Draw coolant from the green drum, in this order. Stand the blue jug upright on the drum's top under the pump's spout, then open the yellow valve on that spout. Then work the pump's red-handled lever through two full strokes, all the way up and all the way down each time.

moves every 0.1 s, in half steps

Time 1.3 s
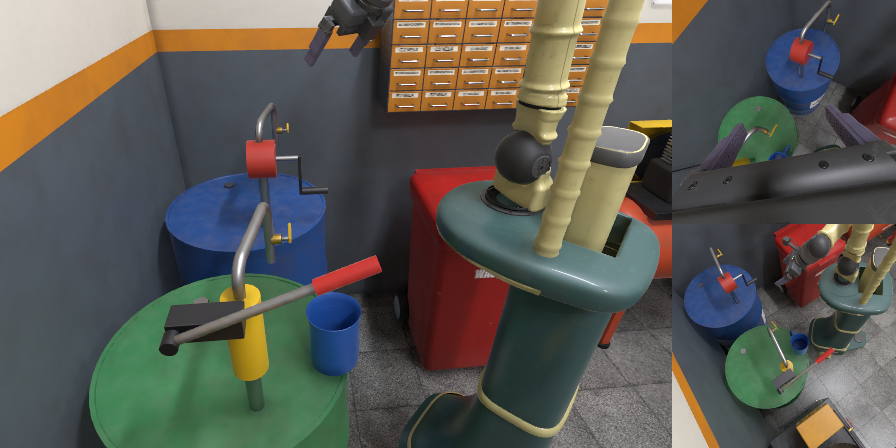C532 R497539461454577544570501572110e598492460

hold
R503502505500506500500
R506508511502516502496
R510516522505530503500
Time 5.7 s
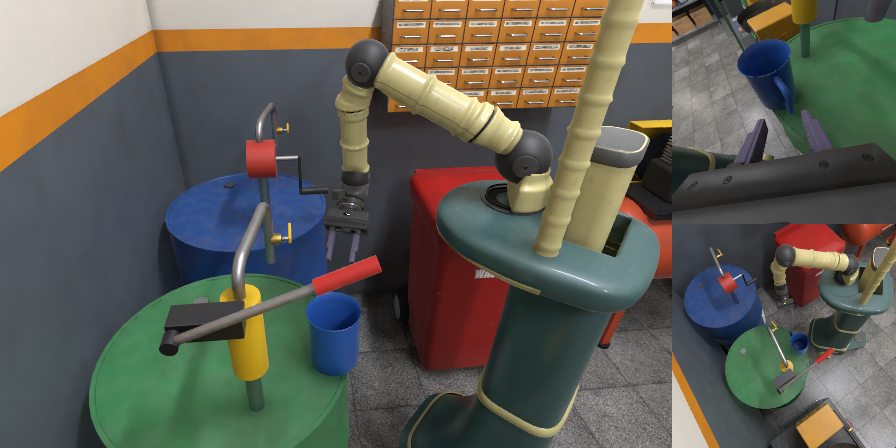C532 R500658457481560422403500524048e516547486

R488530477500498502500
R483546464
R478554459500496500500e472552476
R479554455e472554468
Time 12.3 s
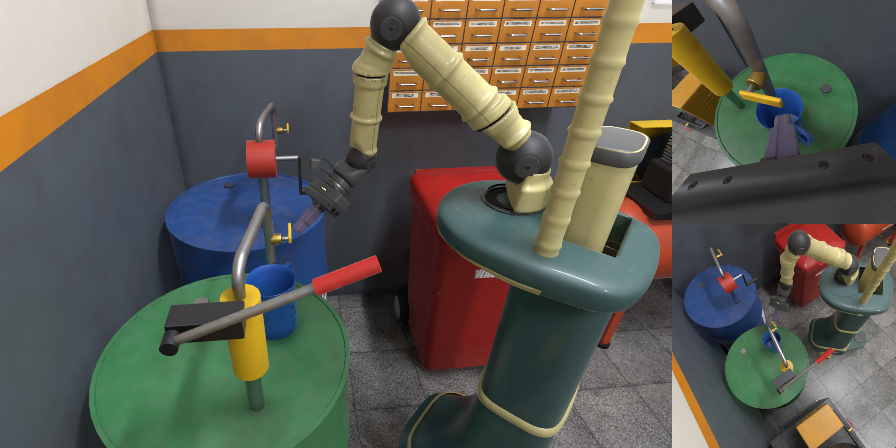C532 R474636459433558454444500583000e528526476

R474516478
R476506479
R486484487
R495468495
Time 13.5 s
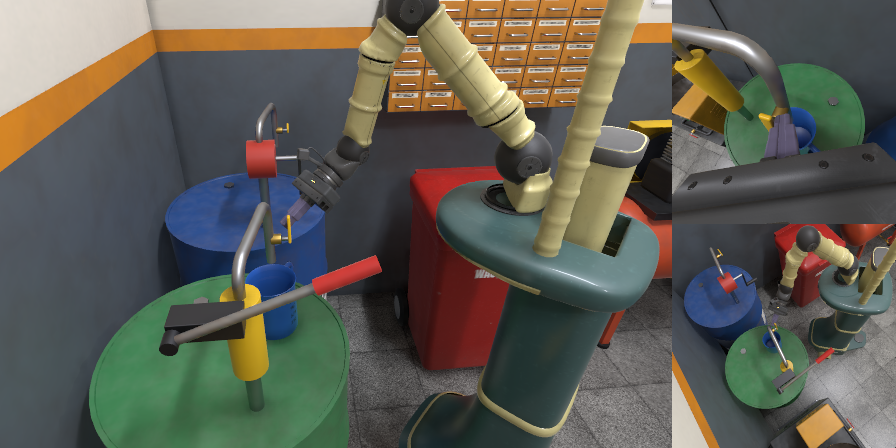C532 R469626447433558455444500583000e534518468

R500496480
hold
hold
R512484500495500497500
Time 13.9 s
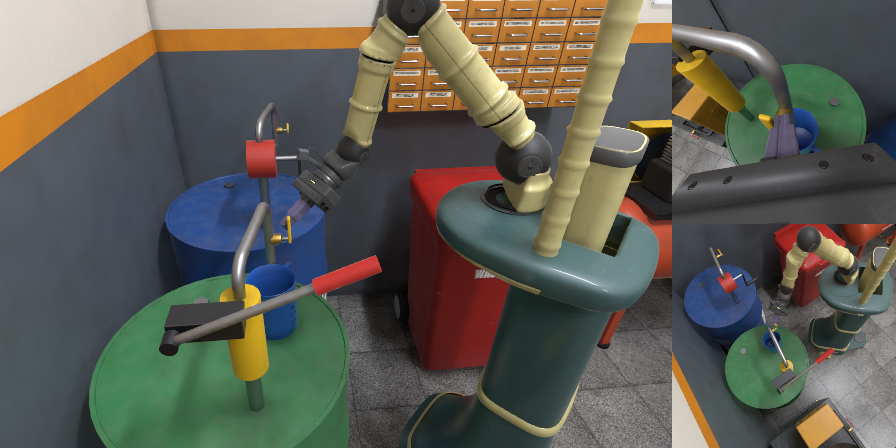C532 R469625447433559455444500583000e534517467

R527468510487498493500
R549446518478498487500
R565434513470498479511
R552442474465500472500
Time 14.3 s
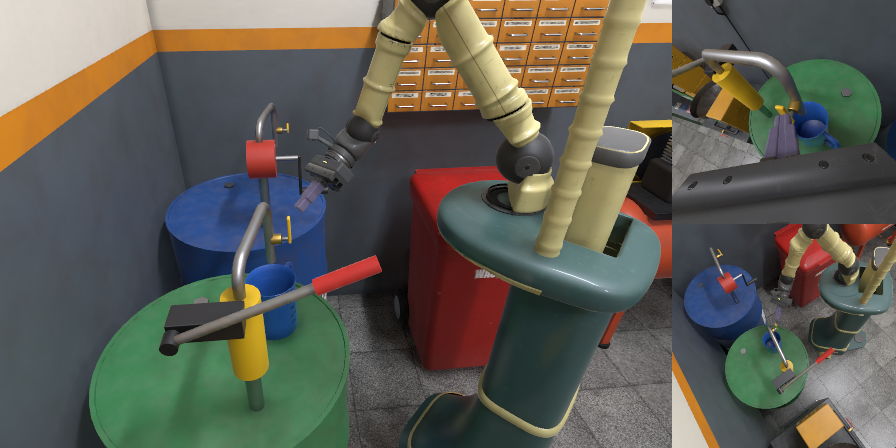C532 R479614449439557444445521581008e544511474

R531460429463498464520
R522468403463496460500
R525468399466498458508e507492475
R531468402468498457500e506492471
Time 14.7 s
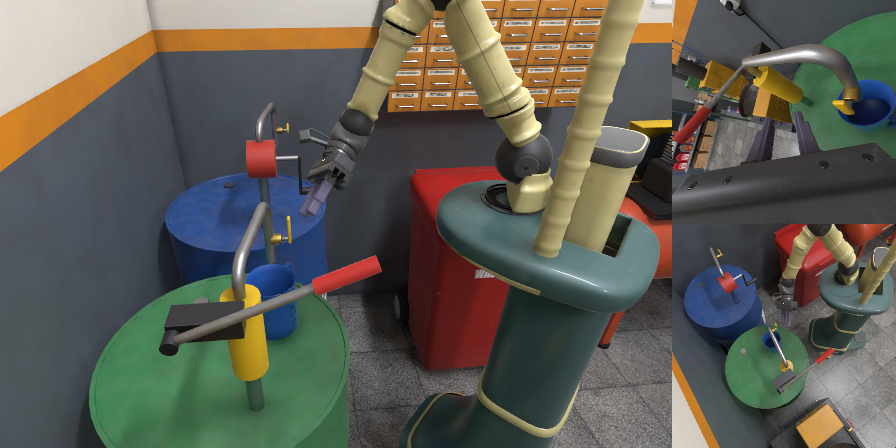C532 R483608431455556430453552572028e549507471

R528468404473498453509
R524470405475498452500
R525470407480498451509
R527468408482498449500
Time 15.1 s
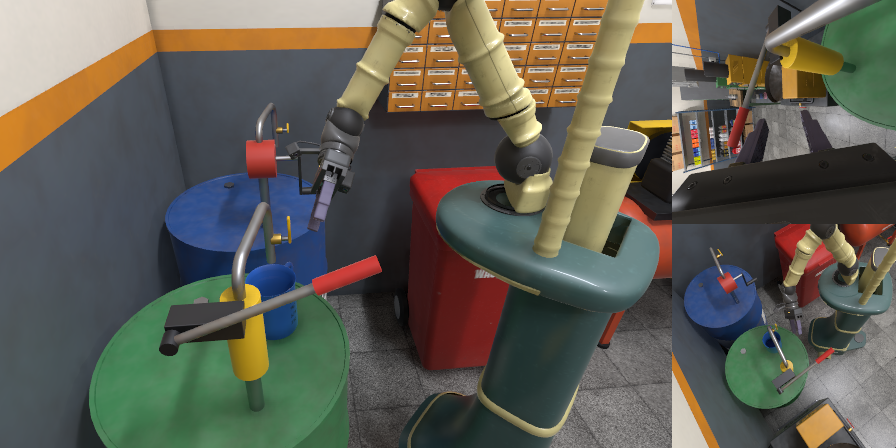C532 R490601408478554418479579558046e549507466

R527468408486496450508
R525470409490496449500
R525470409493496447508
R526472414497498448500
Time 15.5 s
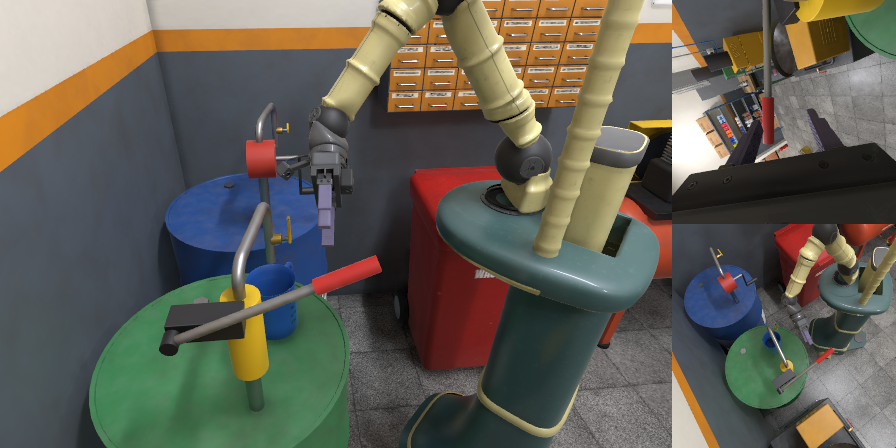C532 R495594389501552414509585551062e547508459

R524474423500498453503
R519478441501498464500
R513484458501498476500
R506492481500498488500
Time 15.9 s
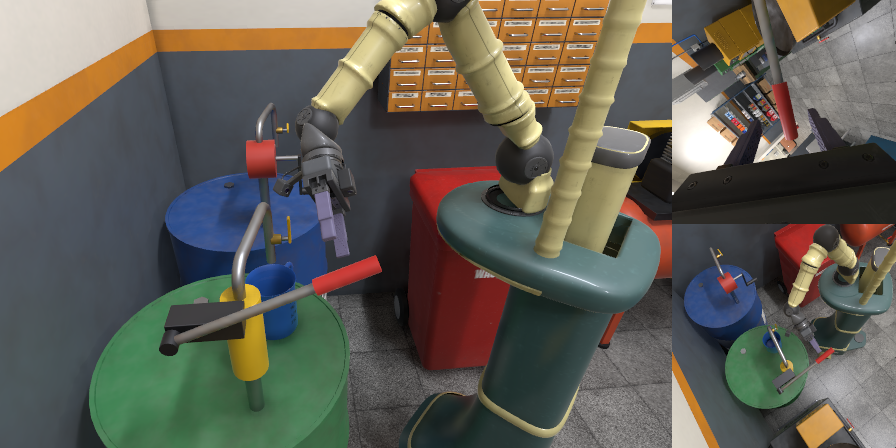C532 R499590377515551415527581553065e544510453

R500498498
hold
hold
R500500500
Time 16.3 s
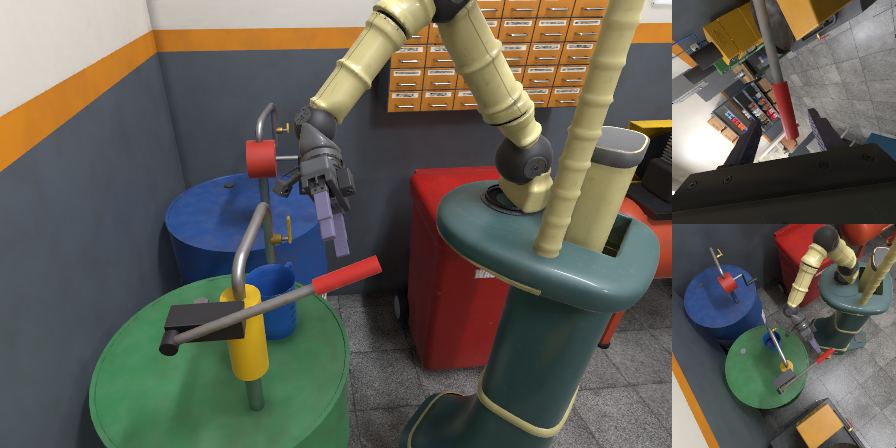C532 R499590377516550415528580553065e544510452

hold
R503502495
R512510482
R519518467500500500497
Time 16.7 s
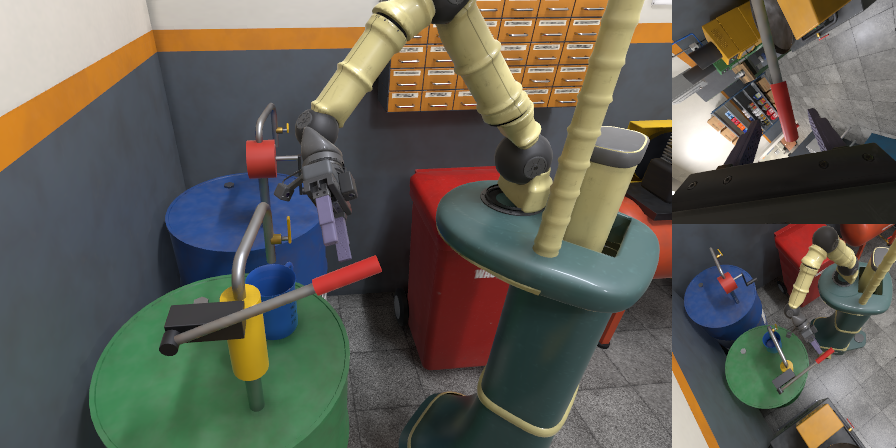C532 R499591375516550415528580553065e543510452

R519524457
R518526453500500500496
R516528452
R511524459500502500497
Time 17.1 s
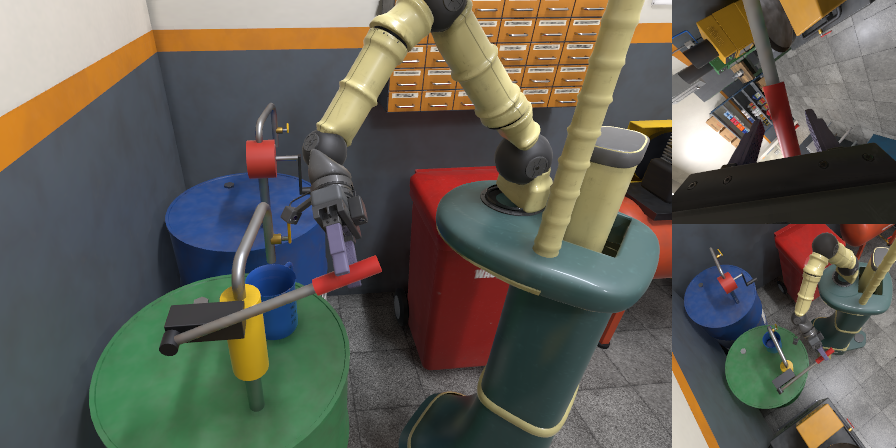C532 R503597364516550415528580552055e540513447

R507518469
R506512481500500500500
hold
R503500496
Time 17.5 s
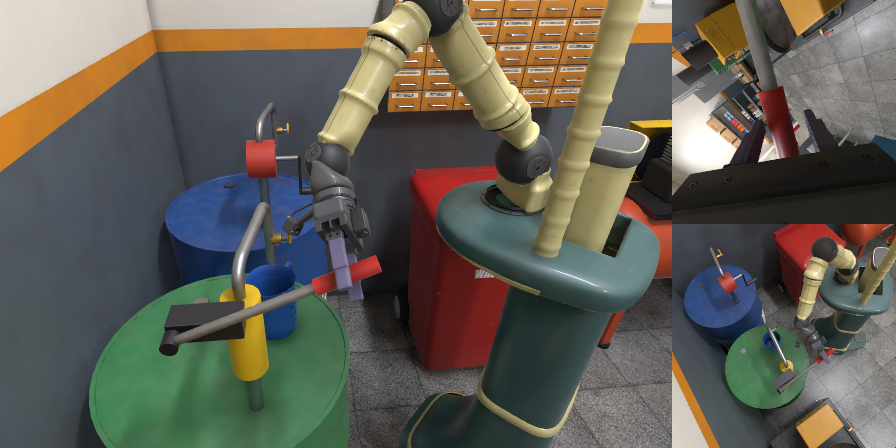C532 R504600361516550415529580552055e539515445

R502498498500500500460
R500500500500500500460
R500500500500500500466e504498493
hold
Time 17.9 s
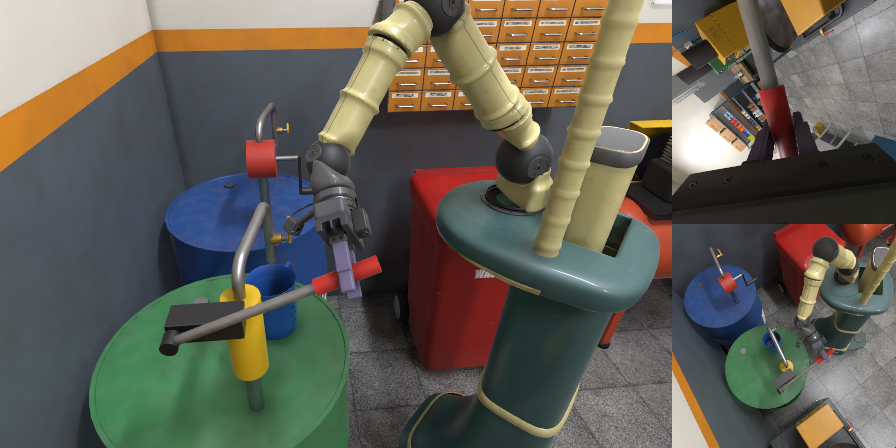C532 R504600361516550415528580552026e539515445

hold
hold
hold
hold
R504514501501500506500
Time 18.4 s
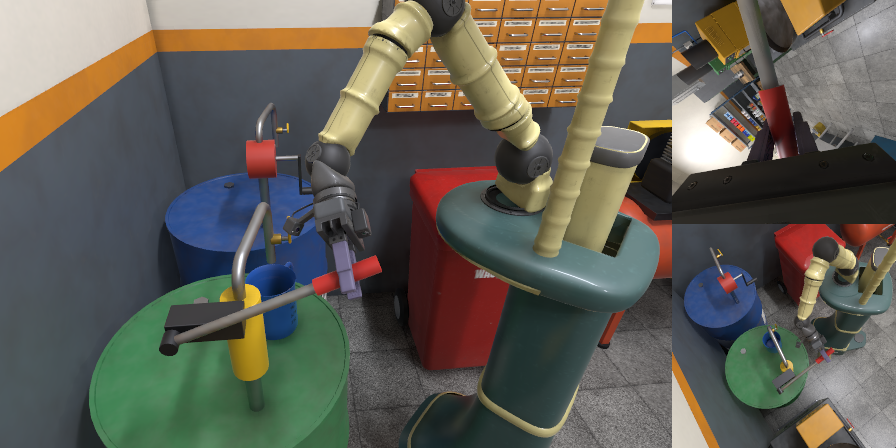C532 R504600361515550415528581552026e539515444

R508530502500500512500
R512550500498500518500
R514566501499500524500
R514580501498500530500
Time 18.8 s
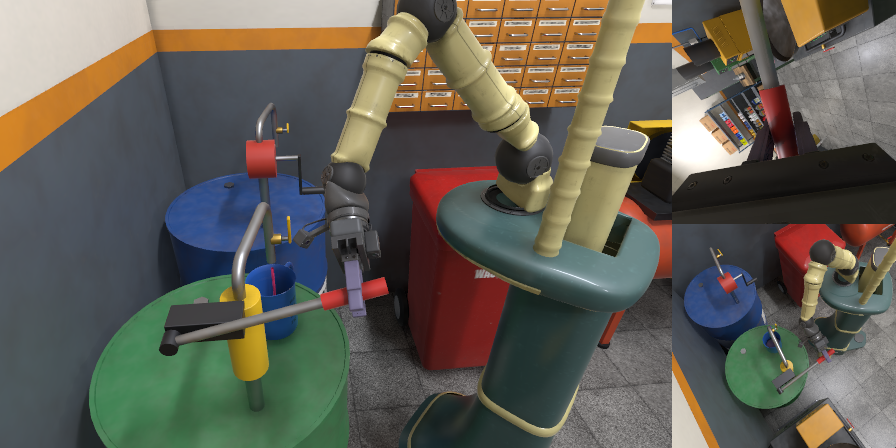C532 R507611361506550414514585550026e536517445

R510590500499500533500e461542482
R506594499499498533500e458550469
R500598500499498533500e458560458
R494598499499498535500
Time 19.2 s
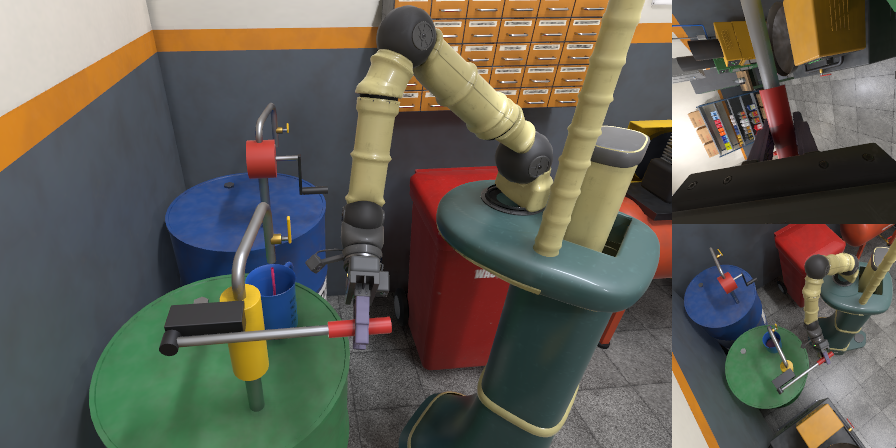C532 R508627361495548413495587548026e528527439

R486598499501500535500
R480598498501500535500
R477598495501498535500
R475592495501498533500e469588451
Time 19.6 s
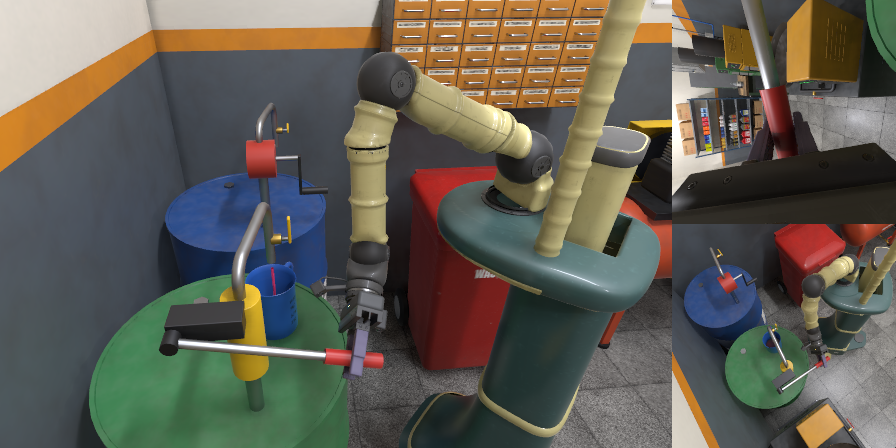C532 R504647361482543412471583547026e519543430

R472580496500500529500
R476564497502500521500
R480548498503500515500
R486532499
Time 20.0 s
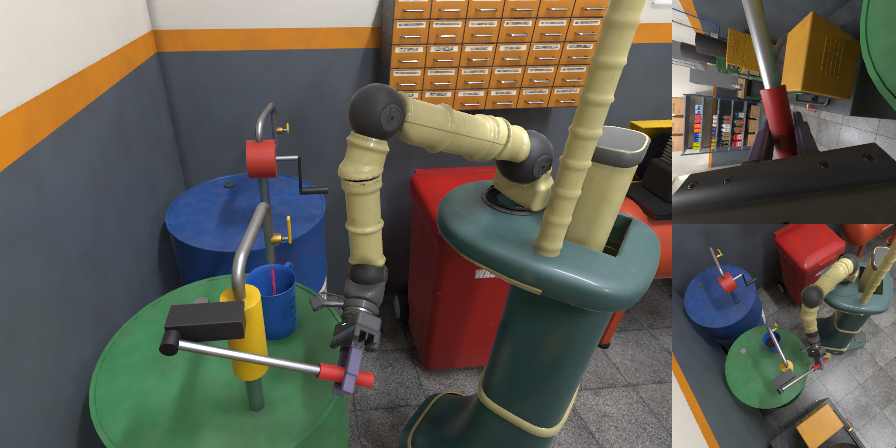C532 R501656361477539411460580546026e515555426

hold
hold
R498506500505500497500
R506490499504500491500
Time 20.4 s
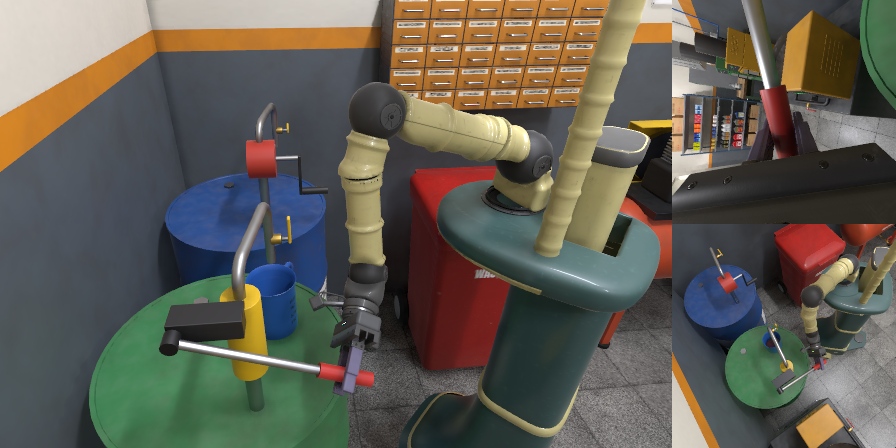C532 R501655361477540411461580546026e515554426

R514470501504500482500
R518454502505500477500
R520438500506500471500e531426529
R518430500505500468500e534426534
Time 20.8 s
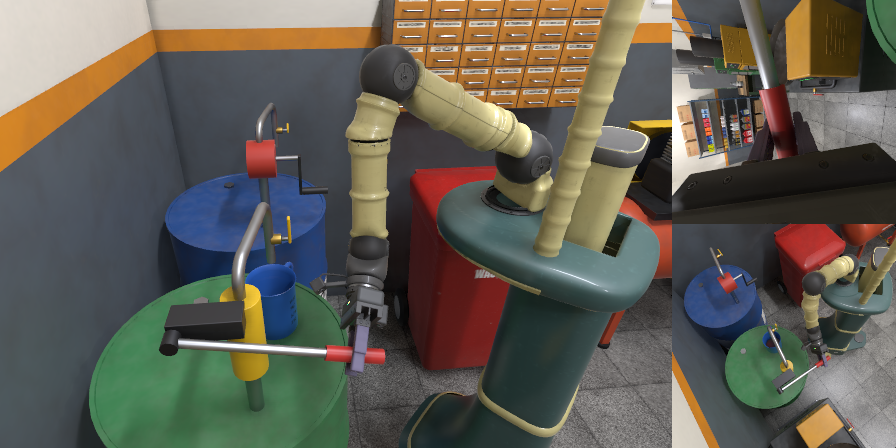C532 R506640361486546412480585548026e520541432

R514424501505500466500e537428540
R510422500505498466500e536434544
R504420499505500466500e536442544
R498418498503500466500e535450540
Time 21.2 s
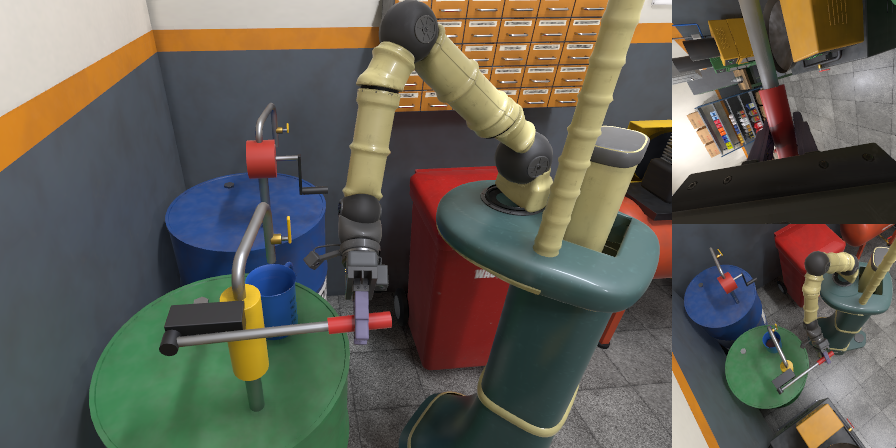C532 R508624361498550413499587550026e529525441

R492418498503502466500e535458530
R488418498503502466500e535462520
R484426497502502470500e529472508
R482434496501502474500
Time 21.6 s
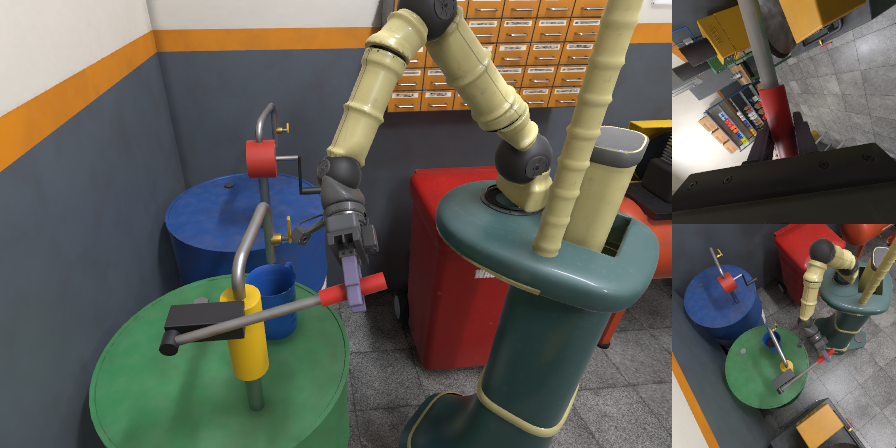C532 R506605361512551415521582553026e537516446

R484452497500502480500
R488468498499502485500
R494484499
R498496500
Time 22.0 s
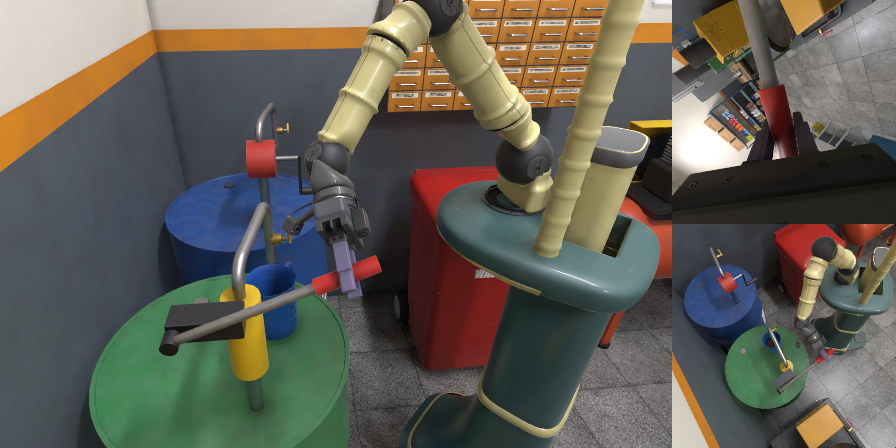C532 R504599361516551415528580553026e539515446

R502510498499502504500
R506526499498502510500
R512550500498502518500
R515566499497502524500
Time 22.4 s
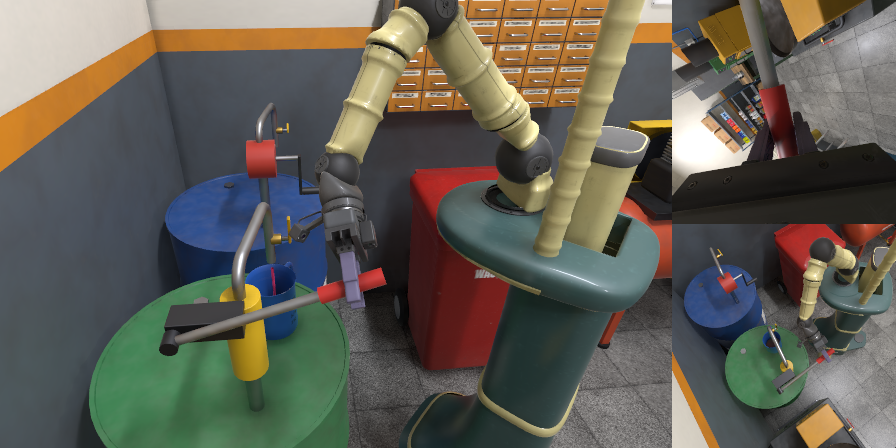C532 R506606361510550414519584551026e537516446

R512580500498500528500
R510588500498500530500e460540486
R504594499499500533500e459548471
R500596498499500535500e457558460
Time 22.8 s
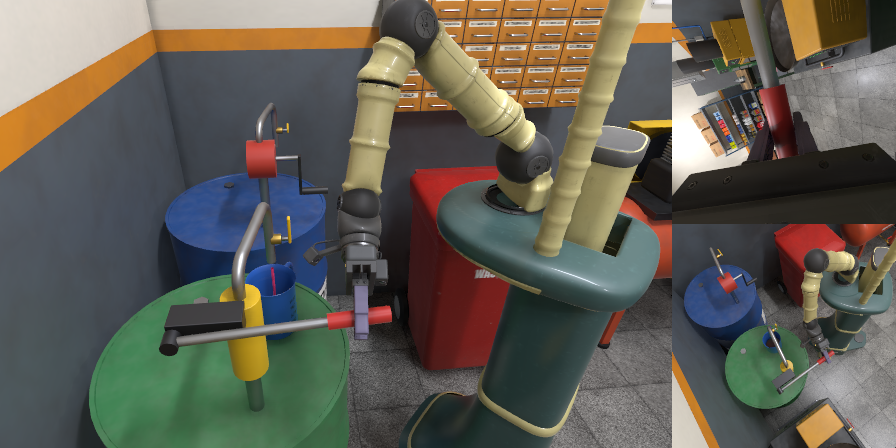C532 R508621361499549413501587549026e529524444

R495598497499498535500e458566455
R488600498501498535500e458576448
R480600496501498535500e460582449
R474598497501500535500e462590449
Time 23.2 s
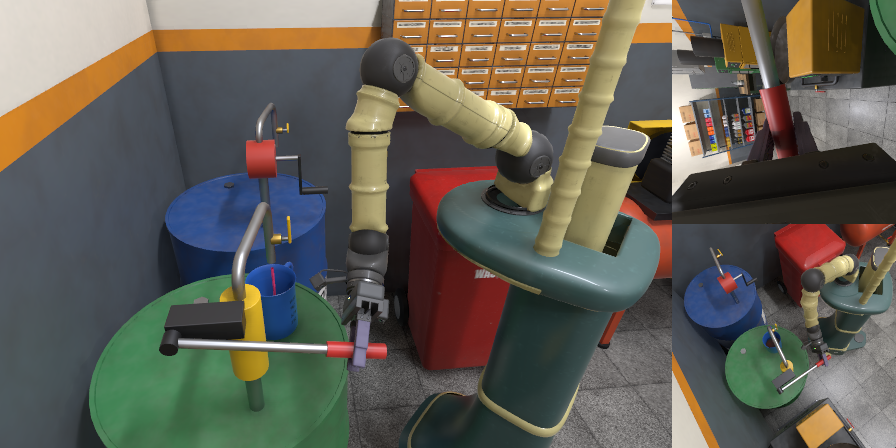C532 R506642361485545412476585547026e520538435

R470592496499500533500e467588454
R470582496500500529500
R474566497501500523500
R478550497503500515500
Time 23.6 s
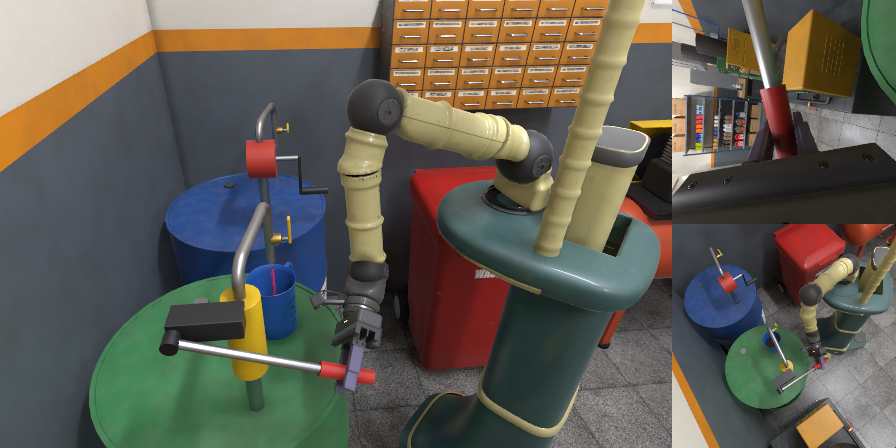C532 R501655361477539411461580546026e515554428

R486534499504500509500
R490522498
R496508499505500497500
R504492499504500491500
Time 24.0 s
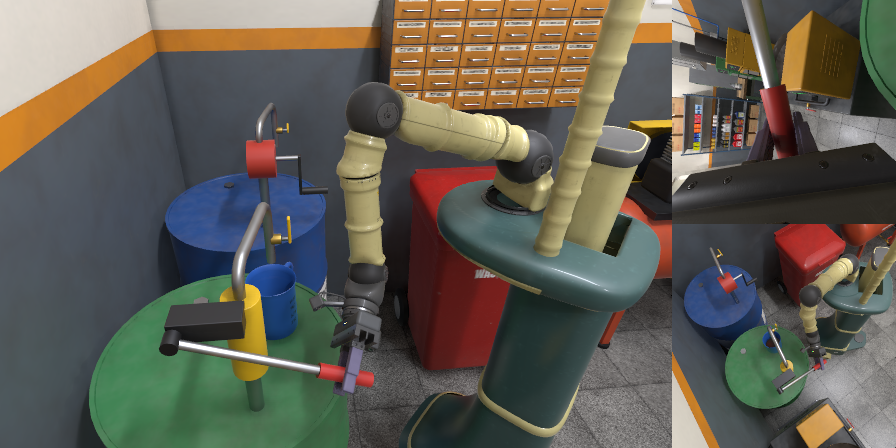C532 R501654361478540411462580546026e514555428

R512472500506500483500
R516456501505500477500
R518440500506500473500
R518432500505500468500e534426532
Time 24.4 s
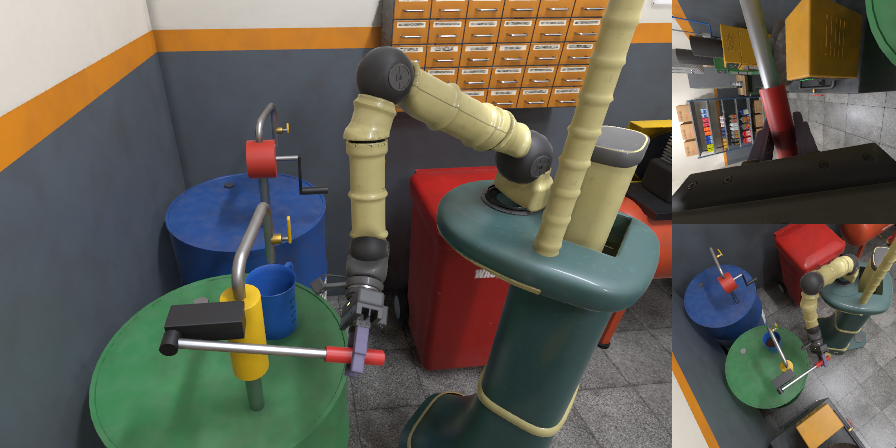C532 R506641361486546412479585548026e519542434

R512426500505500468500
R511422498505500468500
R507420497503500466500
R501420496503500466500e535450540
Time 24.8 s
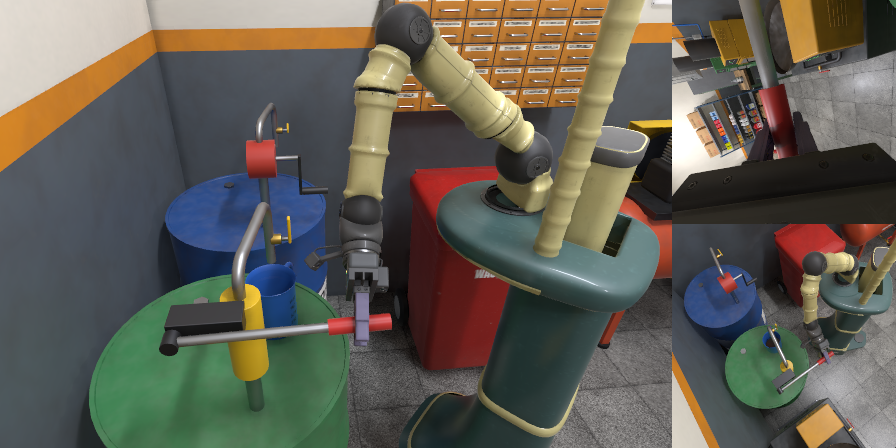C532 R508625361497550413498587550026e527526444

R495420497503500466500e535456528
R489420496503502468500e533462517
R484426497502502470500e529470508
R482432496502502472500
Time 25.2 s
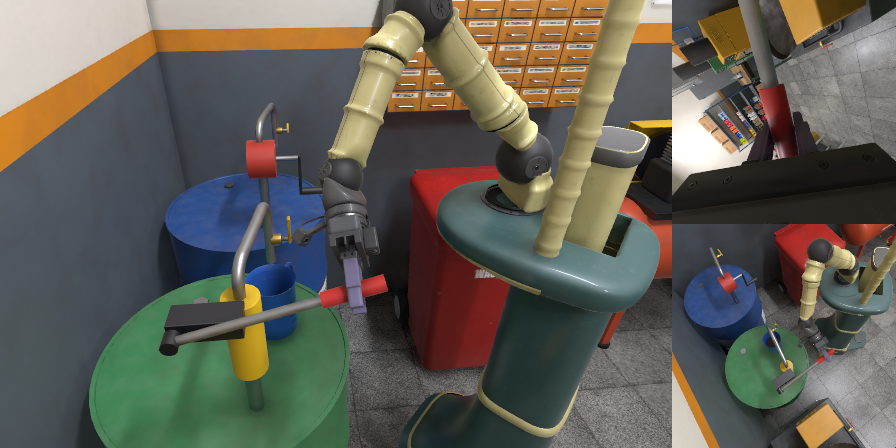C532 R506606361512551415520583552026e535517448

R484450497501502478500
R488466498501502486500
R493482496500502492500
hold
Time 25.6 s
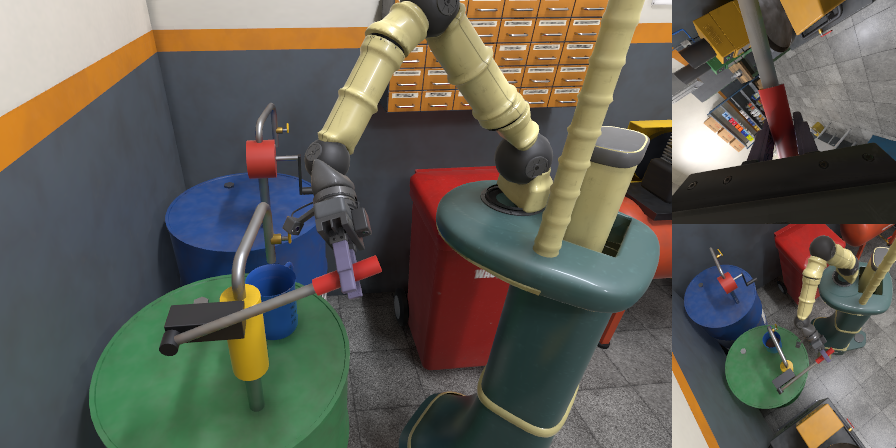C532 R504599361516551415528580553026e538515447

hold
R498500498498502498540
R498500498498502498540
R498500500500502500540
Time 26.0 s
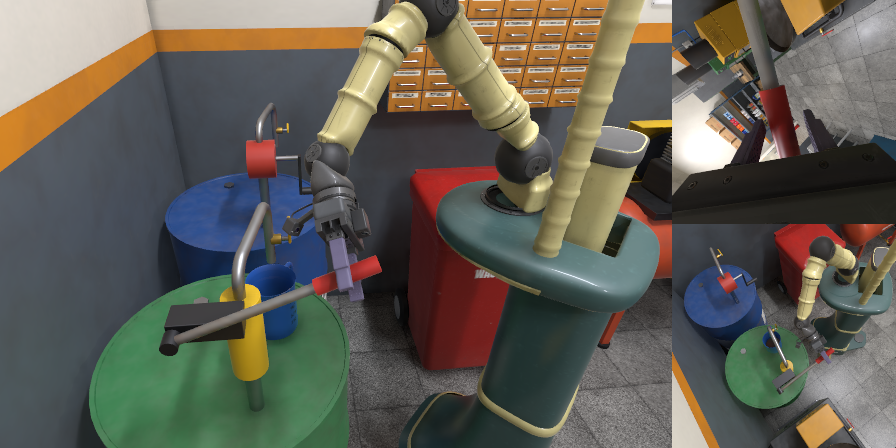C532 R504600361516550415528580553064e537515448

R500498500500500500527
R502498500
hold
R500500502
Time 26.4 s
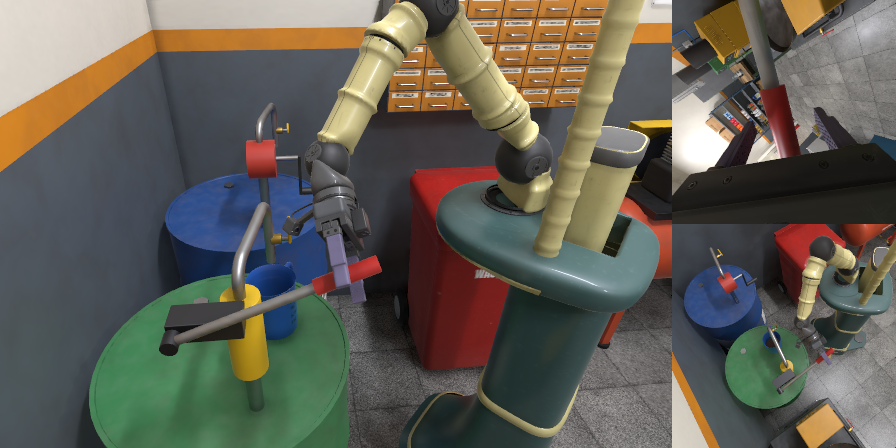C532 R504599361516550415528580553081e537515448

R498494512
R495486523500502500507
R493474542
R492464558500500500509
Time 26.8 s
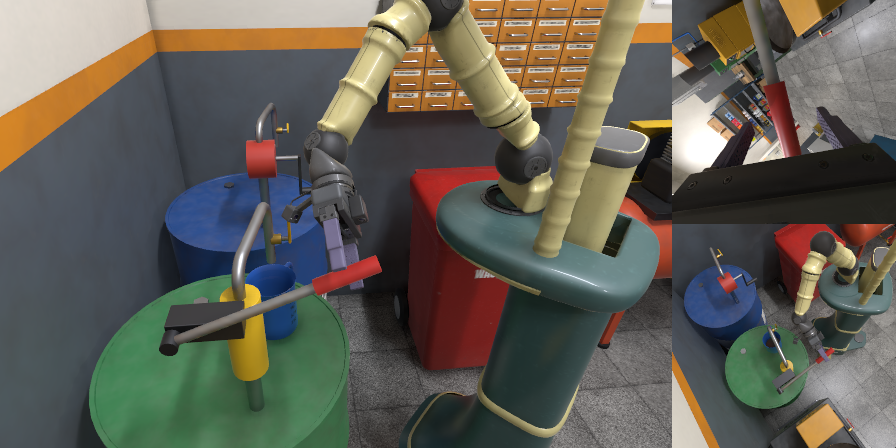C532 R503595367515550415529580552096e540513450

R496452567
R505442566500500500510
R516440559
R523444548500498500504
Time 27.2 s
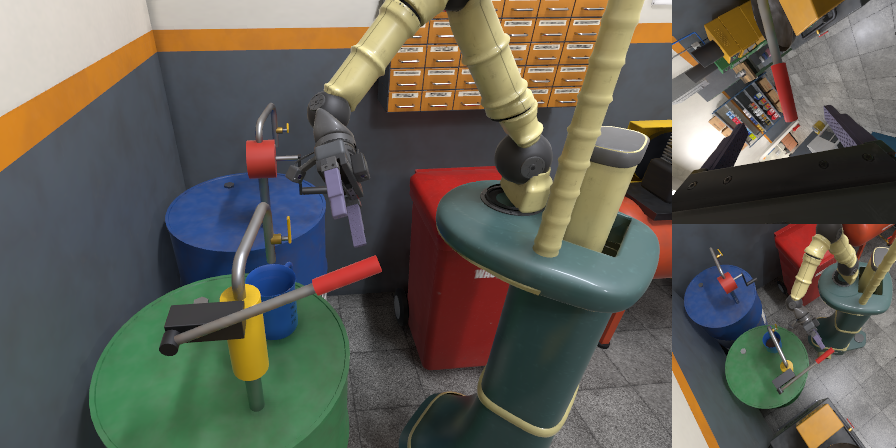C532 R505584381515550415529580552110e550506457

R520458533
R514472521
R508484510
hold
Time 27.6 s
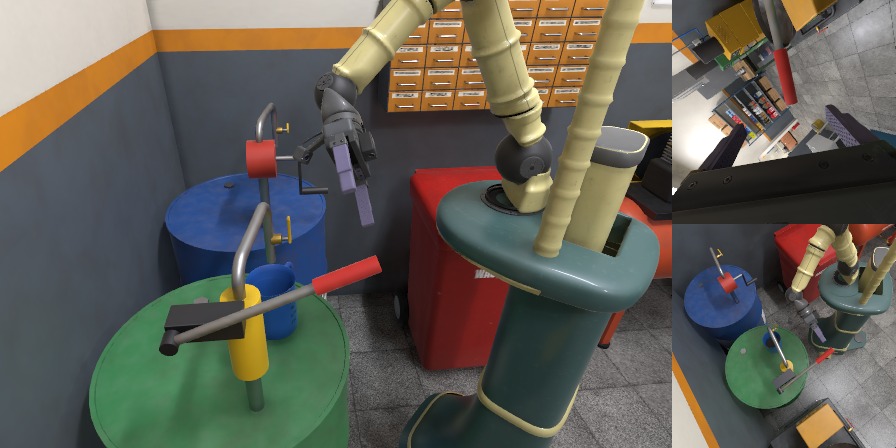C532 R507578385516550415528580553110e557502459

hold
hold
hold
hold
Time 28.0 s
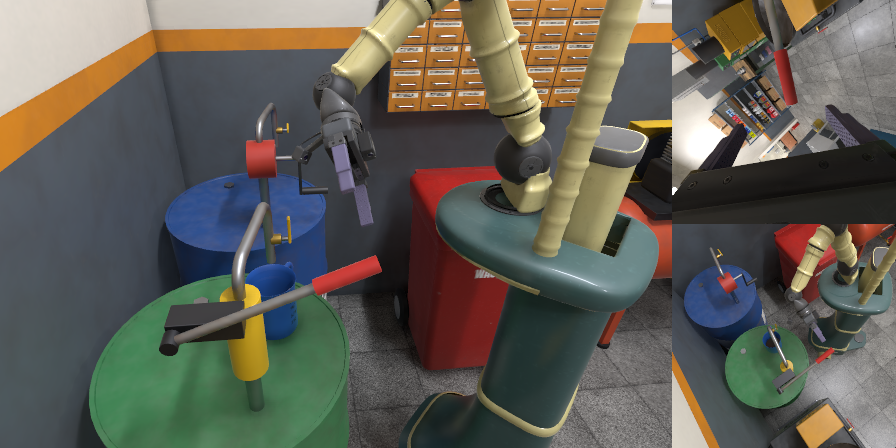C532 R507578385516550415528580552110e556502459

hold
hold
hold
hold
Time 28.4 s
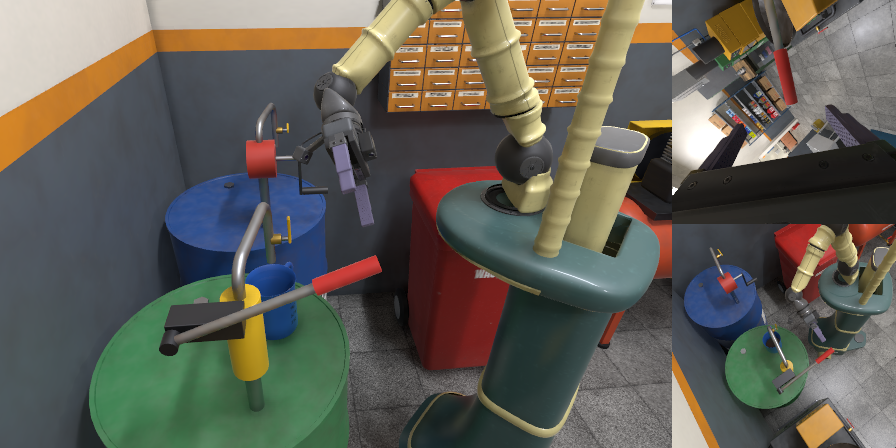C532 R507578385516550415528580552110e557502459

hold
hold
hold
hold
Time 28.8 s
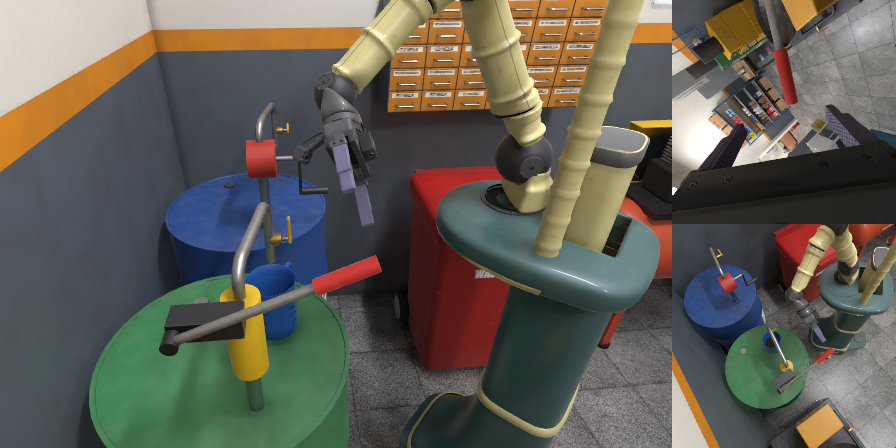C532 R507578385516550415528580553110e556502459

R500500500
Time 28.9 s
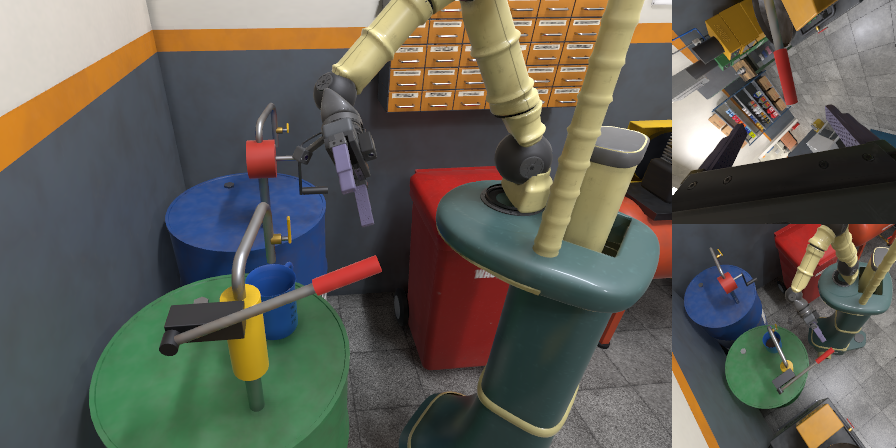C532 R507578385516550415528580553110e556502459

hold
hold
hold
hold
hold
hold
hold
hold
hold
hold
hold
hold
hold
hold
hold
hold
hold
hold
hold
hold
hold
hold
hold
hold
R502498498
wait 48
R503500496
hold
hold
hold
hold
hold
hold
hold
hold
hold
hold
hold
hold
hold
hold
hold
hold
hold
hold
hold
hold
hold
hold
hold
hold
hold
hold
hold
hold
hold
hold
hold
hold
hold
hold
hold
hold
hold
hold
hold
hold
hold
hold
hold
hold
hold
hold
R502498498
hold
R499500504
hold
R500500500
hold
hold
hold
hold
hold
hold
hold
hold
R502498498
hold
hold
hold
R500500500
done
